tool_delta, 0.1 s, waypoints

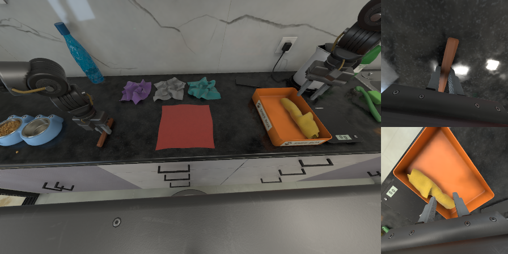R 479 359 402, 0 100 0, -89 1 45, 40. L -396 503 314, 1 100 0, 100 -1 -2, 20. Base. Head -3 56. Camera 517, 0 83 56, 100 0 0

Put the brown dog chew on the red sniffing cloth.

R500500500 L500500500500500500494 B500500499 E499500
